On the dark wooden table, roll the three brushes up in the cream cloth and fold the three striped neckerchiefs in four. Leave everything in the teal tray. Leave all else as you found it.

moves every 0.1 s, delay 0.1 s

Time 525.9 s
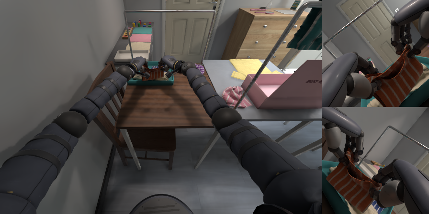C548 R501606424463579549453438563000t516542622i521557625m504556625r488553622l473555609e556590312 L476606423518579559476561425000t516457622i521442625m503442625r487448622l473445609e427586304 E496548

hold
hold
hold
hold
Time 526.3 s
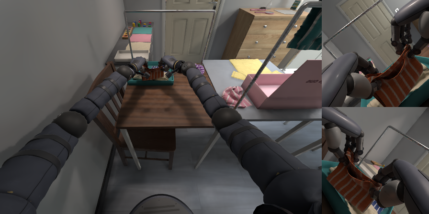C548 R501606424463579549453438563000t516542622i521557625m504556625r488553622l473555609e556590312 L476606423518579559476561425000t516457622i521442625m503442625r487448622l473445609e427586304 E496548

Le495492502
Le491486504
Le491484504
Le493485504
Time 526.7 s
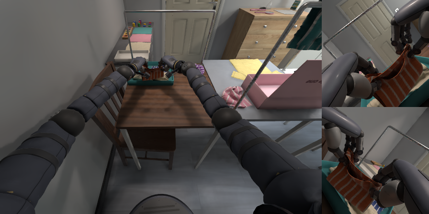C548 R501606424463579549453438563000t516542622i521557625m504556625r488553622l473555609e556590312 L476606423518579559476562425000t516457622i521442625m503442625r487448622l473445609e425583305 E496548

Le495485504
Le496485504
Le496485503
Le497488502
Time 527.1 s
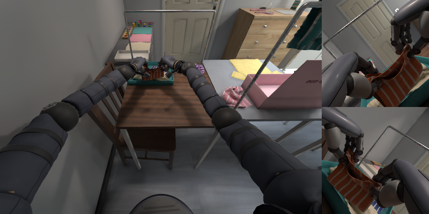C548 R501606424463579549453438563000t516542622i521557625m504556625r488553622l473555609e556590312 L476606423518579559476562425000t516457622i521442625m503442625r487448622l473445609e423576307 E496548

hold
hold
hold
B503500501
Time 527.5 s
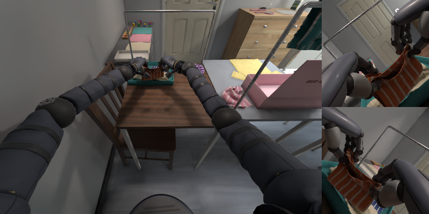C548 R501606424463579549453438563000t516542622i521557625m504556625r488553622l473555609e556590312 L475607423518579559476561425000t516457622i521442625m503442625r487448622l473445609e422574307 E496548

B512500502
B524500504
B537500507
B547500509
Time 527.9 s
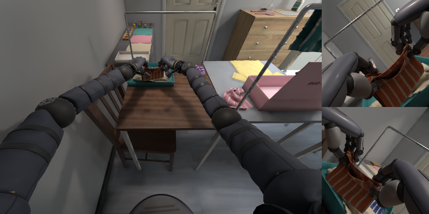C548 R500606425463578550453438563000t516542622i521557625m504556625r488553622l473555609e556590313 L475606424518579559476562425000t516457622i521442625m503442625r487448622l473445609e422574309 E496548

B555501510
B559501511
B560501510
B558500509
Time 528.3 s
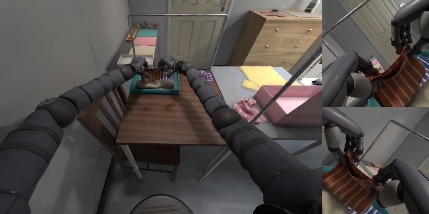C548 R501606424463579549453438563000t516542622i521557625m504556625r488553622l473555609e556590312 L475606423518579559476561425000t516457622i521442625m503442625r487448622l473445609e422574307 E496548

B553500509
B546500508
B536500507
B524500505
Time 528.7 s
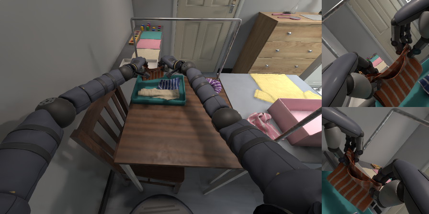C549 R501607424463579549453439563000t516542622i521557625m504556625r488553622l473555609e556590311 L475607423518579558476561425000t516457622i521442625m503442625r487448622l473445609e422573306 E496548

B511500503
hold
hold
hold
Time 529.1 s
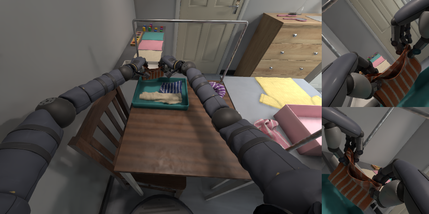C549 R501607424463579549453439563000t516542622i521557625m504556625r488553622l473555609e557590311 L476607423518579558476561425000t516457622i521442625m503442625r487448622l473445609e423573306 E496548

hold
hold
hold
hold
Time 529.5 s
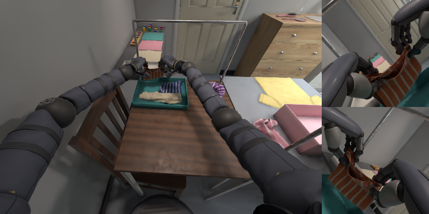C549 R501607424463579549453439563000t516542622i521557625m504556625r488553622l473555609e556590312 L476607423518579559476561425000t516457622i521442625m503442625r487448622l473445609e422573307 E496548

hold
hold
hold
R500506501501500501500 L500506502501500500500
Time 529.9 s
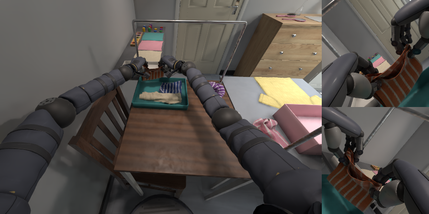C548 R501606424463579549453438563000t516542622i521557625m504556625r488553622l473555609e556590312 L475607423518579559476561425000t516457622i521442625m503442625r487448622l473445609e422574307 E496548

R500512502502500502500 L500511504503500499500
R500516503503500502500 L500515505504499499500
R500515504503500502500 L499516506504499499500
R500515503503500502500 L499515505503499499500
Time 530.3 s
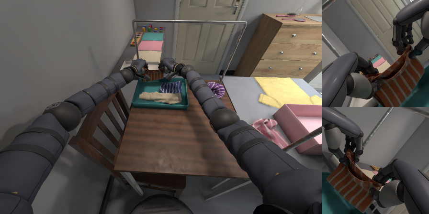C548 R501610425461577552454436562000t516542622i521557625m504556625r488553622l473555609e554591311 L476610425519577561477564427000t516457622i521442625m503442625r487448622l473445609e426579307 E496548

R500514503503500502500 L500514505503499499500
R500515503503500502500 L500514505504499499500
R500514503 L500515504504500499500
R500512499 L499513500501500499500
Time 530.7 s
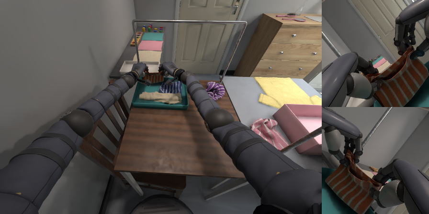C548 R500617427459573555457432559000t516542622i521557625m504556625r488553622l473555609e549590312 L475617427519573565479568430000t516457622i521442625m503442625r487448622l473445609e434586305 E496548

R499508496499500499500 L499509496498500500500
R499508494498500498500 L499507493498500501500
R499507493498500498500 L499507493498499501500
R499509493498500498500 L500508494497500501500
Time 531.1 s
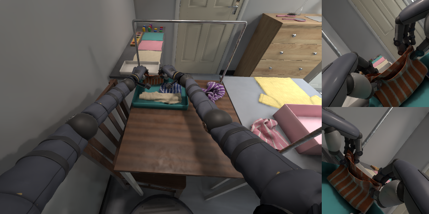C548 R500621426459574554456432559000t516542622i521557625m504556625r488553622l473555609e549591311 L475621427519573565479568430000t516457622i521442625m503442625r487448622l473445609e435589304 E496548

R500508494498500498500 L501507494497500501500
R500508494498500498500 L499507494497500501500
R499507493497500498500 L499508493497500501500
R499507492496500498500 L500506493496500501500
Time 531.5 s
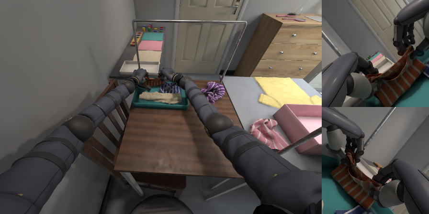C548 R500625423462577552454436561000t516542622i521557625m504556625r488553622l473555609e551595309 L475625423518577562478564426000t516457622i521442625m503442625r487448622l473445609e432589303 E496548

R499507491496500497500 L500507491494500501500
R499507490495500497500 L499507491494500501500
R499507490495500497500 L499508490494500502500
R499507490495500496500e510503498 L499507490494500502500
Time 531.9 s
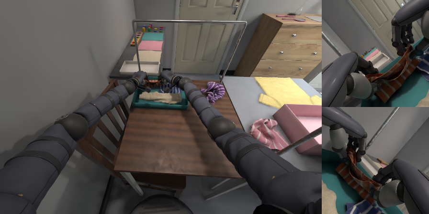C548 R500628419465581547452442565000t516542622i521557625m504556625r488553622l473555609e554598307 L475628420517581556478558422000t516457622i521442625m503442625r487448622l473445609e427587303 E496548

R499506490495500496500e510502499 L499506490494500502500
R498505490495499497500 L499506490494500502500e490487503
R499505489495499497500 L499504489494500502500e490487503
R499504489495500496500 L499504489494500502500
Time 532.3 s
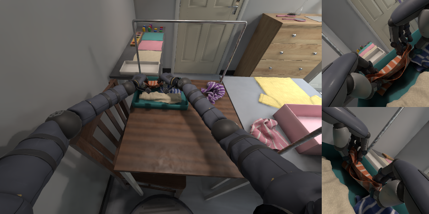C548 R499631415470586540448449569000t516542622i521557625m504556625r488553622l473555609e558599306 L474631415514586549476551417000t516457622i521442625m503442625r487448622l473445609e423583304 E496548

R499503489496500496500 L500504489494501501500
R499502493497500498500
L500501498
R500500500
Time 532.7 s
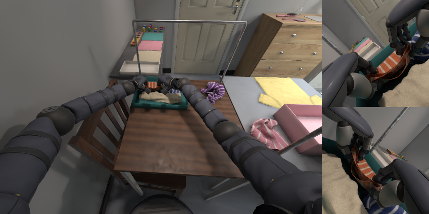C548 R499633410474590535446456572000t516542622i521557625m504556625r488553622l473555609e559601305 L474633411513590542475544414000t516457622i521442625m503442625r487448622l473445609e420580305 E496548

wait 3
R500499500 L500499500
Lt500496498i500506498m501502499r500498500l499498500
R499498500t500502499i500497499m500500499r500502500l500502500 L500499500t500503501i500501500m501500500r500495500l499495500
R499498500t500495501i500502500m500504500r500507500l500506500 L500499501t499510502i500496500m500497500r500492500l499491500
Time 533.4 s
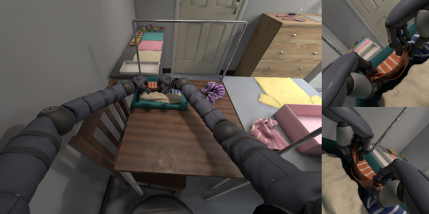C548 R499633410474590535446456572000t516542622i521557625m504556625r488553622l473555609e559601305 L474633411513590542475544414000t516457622i521442625m504442625r487447622l473445609e420580304 E496548

R499498500t499490503i500505501m500506501r500508500 Lt499512502i500494500m500495500r500491500l500493500
Rt499489503i500507501m500506501r500509500l500506500 L501499500t499509501i500495500m500496500r500495500l500495500
R499498500t499490502i500507501m500506501r500508500l500507500 L500499500t500507500i500495500m500495500r500494500l501495500
Rt500495500i500503500m500503500r500504500l500506500 L500498500l500496500
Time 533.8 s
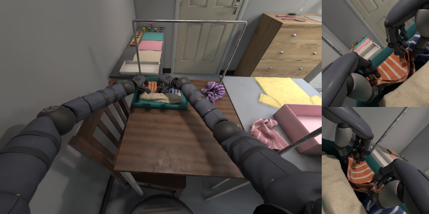C548 R499632410474590535446456572013t515533624i521561625m504561625r488561622l473561609e559601306 L474633411513590542475544414015t515468624i521438625m504438625r487438622l472436609e420580305 E496548

R500497498t500496500i500503500m500504500r500504500l500506500 L500497498t500504500i500496500m500496500r500496500l500496500
R502496495 L500496496t500503500i500497500m500496500r500496500l500496500
R503496494t500497500i500503500m500503500r500503500l500504500 L499495495
R502496494t500497500i500503500m500503500r500503500l500503500 L499495495t500503500i500497500m500497500r500497500l500497500
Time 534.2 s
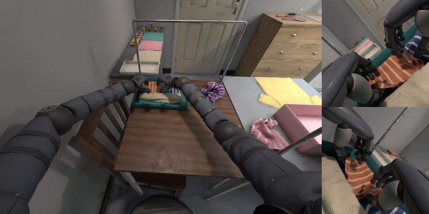C548 R499631410474590535446456572024t515528625i521566625m504566625r488567622l473568609e560601305 L474632410513590542475544414024t515473624i521433625m504433625r487433622l472431609e419579304 E496548

R501496494i500503500l500503500 L499496495
R501496494t500498500m500502500r500502500 L500496494l500498500
R502494493 L500495493l500499500
R503492491i500501500 L500493492499500501500t500501500r500499500
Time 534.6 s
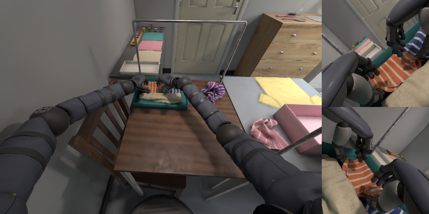C548 R499630407474590535446456572029t514525624i521569625m504569625r488570622l473572609e563603304 L474630408513590542475544414030t515475624i521431625m504431625r487430622l473428609e416579303 E496548

R503491490 L500492491
R503492491499500499500t501499500m500501500r500501500l500501500 L501491491499500500500i500499500m500499500l500499500
R503492491 L500491491
R503491491499500499500 L501490491499500500500
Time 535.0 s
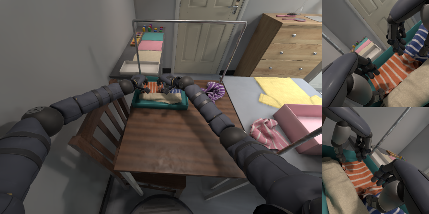C548 R501626403474590535446457572031t515524624i521570625m504570625r488570622l473572609e566605302 L474627405512590541474543413031t515476624i521430625m504430625r487429622l473428609e412578302 E496548

R504488491 L502488491
R506484491498500499500 L504484491498500501500
R506482491 L505482491497500501500e495484502
R505481491498500499500 L505481492497500501500e496484502
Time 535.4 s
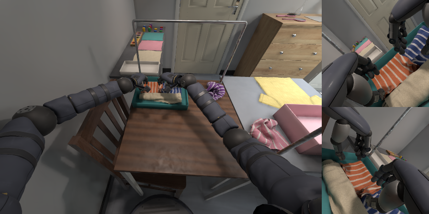C548 R503621399475591533446459573032t515523624i521570625m504570625r488571622l473573609e569605301 L475622401512591540474541413032t515476624i521430625m504430625r487429622l473427609e409575302 E496548

R506482491498500498500 L505483492e497487502
R505483492498500498500 L505484492498500500500
R503490495 L503490494
L501496498
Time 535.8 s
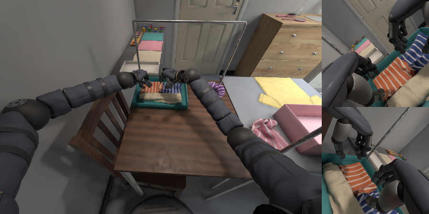C548 R505614395478593531445462574032t515523624i521570625m504570625r488571622l473573609e572604301 L477614397511592537474538411032t515476624i521430625m504430625r487429622l473427609e407569302 E496548

R501500500
hold
hold
hold
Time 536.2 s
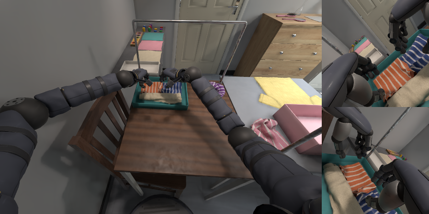C548 R505613395478593530445462574032t515523624i521570625m504571625r488571622l473573609e573604301 L477613397511593536474538411032t515476624i521430625m504430625r487429622l473427609e407569302 E496548

R499499500
R499499500
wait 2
R513500494499504500500t500499500i500501500m500501500r500501500l500501500 L504499497500501501500t500501500r500499500
R525500489499509500500t500498500i500502500m500502500r500502500l500502500 L509498494499503501500i500499500m500499500l500499500
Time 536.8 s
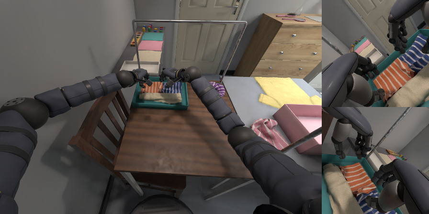C548 R505612395478593530445462574032t515523624i521570625m504571625r488571622l473573609e573603301 L477613397511593536474538411032t515476624i521430625m504430625r487429622l473427609e407569302 E496548

R531501488499511500500 L512497493499504500500
R530501488499511499500t500497500i500502500m500502500r500502500l500502500 L512497493500504500500t501501500
R529501488499511499500t500498500 L510498493500503500500
R528501488499511499500t500498500i500502500m500502500r500502500l499502500 L510498493499503500500t500501500r500499500
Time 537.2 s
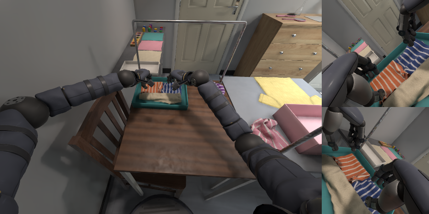C548 R517613390483593532456464582036t515522624i521572625m504573625r488573622l473575609e579607296 L481612394512593535469537412033t515477624i521429625m504429625r487428622l473426609e407568303 E496548

R530501488499511499500 L511498493499504500500t500501500
R530501488498511499500t500498500i500502500m500502500r500502500l500502500 L512498493499504500500i500499500m500499500l500499500
R529502489498513500500 L516498492499504500500
R527503489498515500500t500498500i500502500l500502500 L520498491499505501500t500501500m500499500r500499500
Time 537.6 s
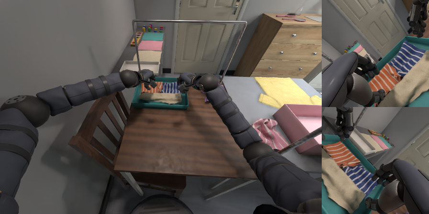C548 R530613385489594533470466589040t515520624i521574626m504575626r488575622l472577609e586611289 L486612391514593533465536414035t515478624i521429625m504428625r487428622l473426609e408567303 E496548

R527503489497516500500m500501500r500501500 L523498490499505501500e509493505
R527502489497517500500t500498500i500502500m500502500r500502500l500502500 L524497489499505500500t500501500i500499500m500499500l500499500
R527502489498517500500 L523497490499506500500
R527503489498516500500t500498500i500502500 L523498490499506501500t500501500r500499500
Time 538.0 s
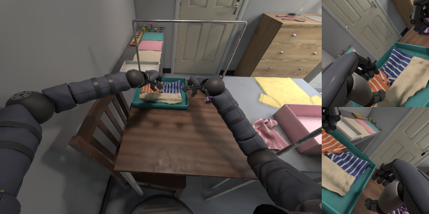C548 R543614380496595531492469595044t515518624i521576626m504576626r488577622l473579609e588613284 L496611387515594531458534416036t515479624i521428625m504427625r487427622l473425609e412565305 E496548

R527503489497516499500l500501500 L522497490499505501500
R527503489497516499500t500498500m500501500r500501500l500502500 L523497489499505500500t500501500i500499500m500499500l500499500
R527503489497516500500 L523497490499506500500
R527503489497516500500t500498500i500502500m500502500r500502500e505500495 L523497490499506501500t500501500r500499500
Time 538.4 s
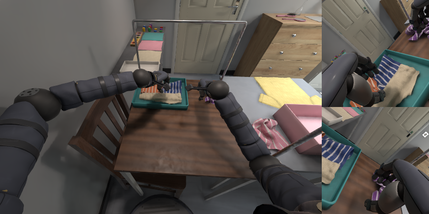C548 R553616376503596528513472595047t515516624i521578626m504577626r487578622l473580610e589615281 L504610383516594528452533419038t515479624i521427625m504427625r487426622l473425609e417565307 E496548

R527503490497516500500 L523497490499505501500
R526502491498515500500 L522498490499505500500
R516501494499509500500 L513499494
R505500497 L504499498
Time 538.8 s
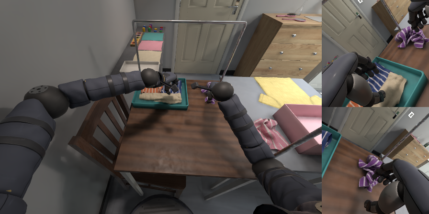C548 R566617371509597523538475589050t515514624i522579626m504579626r487580622l473581610e591616278 L516609378518595525444531423039t515480624i521426625m504426625r487425622l473424609e422564309 E496548

hold
R499500500
hold
hold
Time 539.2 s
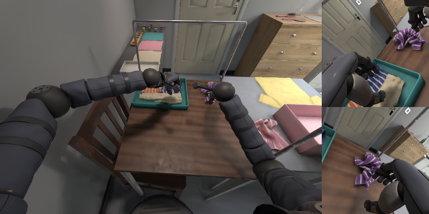C548 R568617370510597522540476588050t515514624i521580626m504579626r487580622l473581610e592616278 L517608377519595525444531423039t515480624i521426625m504426625r487425622l473424609e423564309 E496548

R499501504501505499500t500501500i500499500m500499500 L494498502t500501500i500499500m500499500l500499500
R497503507502510498500r500499500l500499500 L488495504499499501500t500502500r500499500l500498500e493491499
R496504509502512498500t501506500i499497500m500498500 L485494505
R497503509502512498500t500501500i499500500m500499500r500498500 L486494505499499501500i500499500m500499500
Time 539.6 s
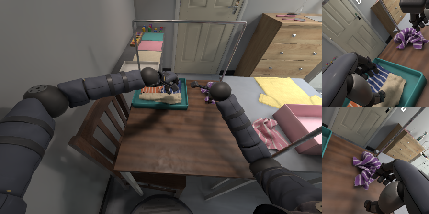C548 R567618372512597523546474585049t515515624i521579626m504579626r487580622l473581610e588617280 L514608378518595525444530423041t515481624i521425625m504425625r487425622l473423609e421562309 E496548

R498503508502512498500t501505500i500497500m500498500l500499500 L486494504499499501500
R498503508503512498500t500501500i500499500m500499500r500498500l500498500 L486493504t500501500m500499500r500499500l499499500
R498504509503511499500t500499500 L486494504499499500500
R498504509503511498500t500501500i500499500m500499500 L486494505499498500500i500499500m500499500
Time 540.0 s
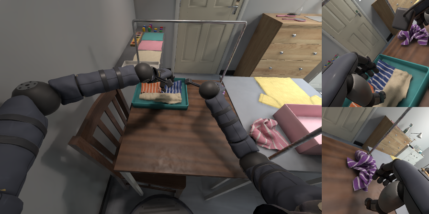C548 R567619375519595523559470575043t515519624i521577626m504577626r487578622l473580609e581617284 L508605380516596523445529422043t515482624i521425625m504424625r487424622l473422609e417559308 E496548

R498508508502511498500t500499500r500499500 L490495504
R499512507502510498500t500501500r500498500l500499500 L494496502r500499500
R500514507502509497500i500499500m500499500 L496497501
R500514507502509497500l500498500 L496497501t501501500l500499500
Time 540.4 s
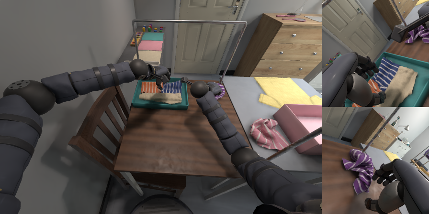C548 R567623379525594523570466563043t515518624i521576626m504576626r488576622l473579609e575617287 L504603381516596523446528421044t514483624i522424625m504423625r487423622l472421609e415558307 E496548

R500514507503509497500t500505499i500497499m500498499 L496497501
R499515508503509497500t500502500i500498500m500498500r500499500 L496497501
R500515508502509497500t500504500i500498500l499499500 L496497501
R500513507502508497500t500499500i500501500m500501500 L496497501
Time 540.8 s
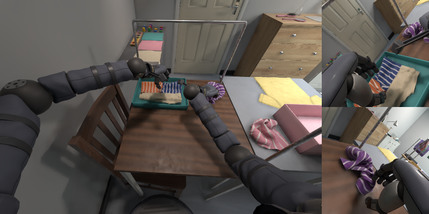C548 R567629382533592522576460552038t515521624i521574625m504574625r488575622l473577609e569616290 L502602382516596523446528421045t515483624i522424625m504423625r487423622l472420609e414557307 E496548

R500508503501505498500t500499500i501500500m500499500l500499500
Ri501500500
Ri500499500m500499500 L500500499500500501500
hold
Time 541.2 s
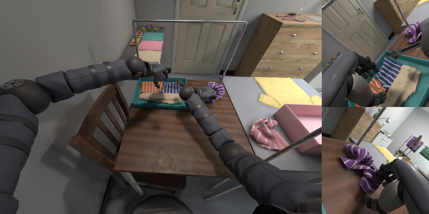C548 R567632384537590521578457545038t515521624i522574625m504573625r488574622l473576609e566615291 L501601382516596523446528421045t515483624i522424625m504423625r487423622l472420609e413557307 E496548

R500500500i499500500 L500500500
hold
hold
R500502501r500499500
R500504501501501499500r500498500l500499500
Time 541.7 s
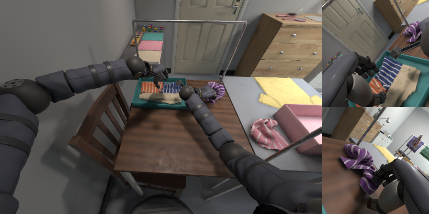C548 R567633384537590521578457545038t515521624i521573625m504573625r488574622l473576609e566615291 L501601382515596523446527421045t515483624i522424625m504423625r487423622l472420609e413557307 E496548

R500506501t500505500i500498500m500499500
R500506500501500499500t500501500m500498500l500498500
R500506500t500504500r500499500
R500505501501500498500t500501500i500497500m500497500r500497500l500498500
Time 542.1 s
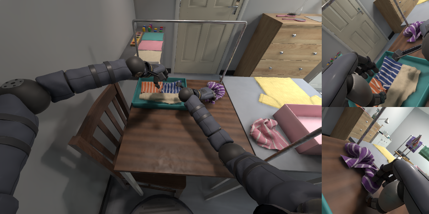C548 R567635384539590522578456544034t515523624i521571625m504572625r488572622l473574609e565616291 L501601382515596523446527421045t515483624i522424625m504423625r487423622l472420609e413557307 E496548

R501503501501500498500t500503500i500499500m500499500l500498500e503499501
R502501501502500497500i500498500m500497500r500497500l500498500
R504501501502500497500m500499500r500495500l500494500
R504502501502500497500t500506499i500496500m500498500r500495500
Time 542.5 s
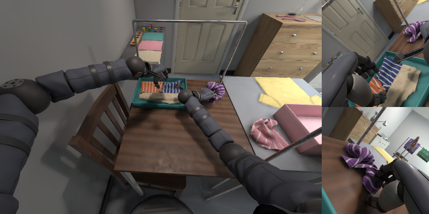C548 R568636385542588524576452543029t515526624i521569625m504569625r488569622l473572609e566616291 L501601382515596523446527421045t515483624i522424625m504423625r487423622l472420609e413557307 E496548

R504501501502500497500t499500500i500498500
R504501502501500497500t500503500m500498500r500497500l500497500
R504501502501500497500t500501500i500497500m500497500
R503501501502500497500t500503500i500496500m500495500
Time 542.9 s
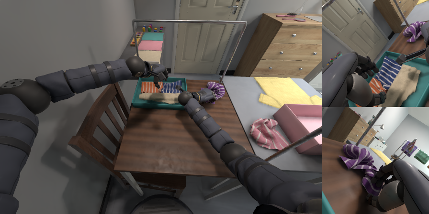C548 R570637386546585525574448542024t515528624i521567625m504567625r488564622l473566609e567616291 L501601382515596523446527421045t515483624i522424625m504423625r487423622l472420609e413557307 E496548

R502501500t500503500i500498500m500499500r500498500l500498500
R501500500t500501500i500498500m500498500r500500499l499500500
Rt500502500i500498500r500496500l500496500
Rt501507498i500495499m500497499l500496500
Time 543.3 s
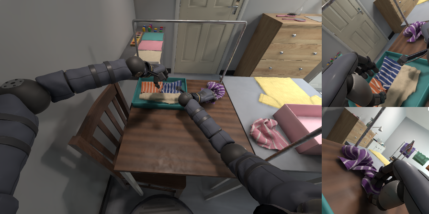C548 R570637386547584527573446541018t515531624i521564625m504564625r488562621l473565609e567616291 L501601382515596523446527421045t515483624i522424625m504423625r487423622l472420609e413557307 E496548

Rt500501500i500499500m500499500
Rt500498500i500501500r500503500l500503500
hold
R499499499500499500500t499497501i500502500m500501500r500504500l500505500
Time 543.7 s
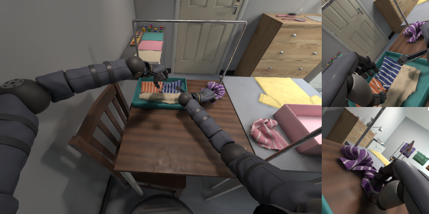C548 R571637386547584527573446541015t515532624i521562625m504563625r488561622l473563610e567616291 L501601382515596523446527421045t515483624i522424625m504423625r487423622l472420609e413557307 E496548

R497497496501496499500r500502500
R495496494501494498500t500498500i500502500m500502500r500502500
R494495492501494498500t500499500m500501500
R494494493502494498500t500498500i500502500m500501500r500502500l500501500
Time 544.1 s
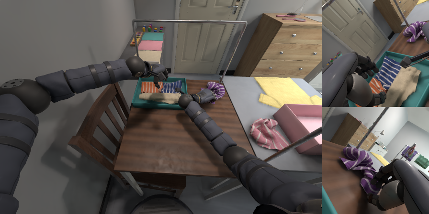C548 R569635385547583531569444545019t515530624i521564625m504564625r488564622l473567610e569617289 L501601382515596523446527421045t515483624i522424625m504423625r487423622l472420609e413557307 E496548

R494495493502494498500m500501500
R496496494501493497500
R499499494499489496500
R501501495499486495500
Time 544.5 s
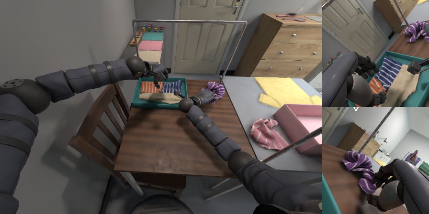C548 R567633382547580537562441551022t515528624i521565625m504565625r488566622l473567610e573619285 L501601382515596523446527421045t515483624i522424625m504423625r487423622l472420609e414557307 E496548

R502501496499485494500
R502501496498485494500
R501501496498485494500e527495488
R501501496499485494500
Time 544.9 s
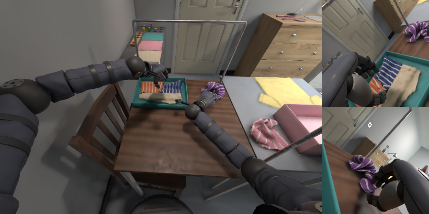C548 R567634381544577545544437565022t515528624i521566625m504565625r488566622l473567610e583620279 L501601382515596523446527421045t515483624i522424625m504423625r487423622l472420609e413557307 E496548

R502501496499485495500
R502501496498485495500
R502501496499485494500
R502500497499487495500
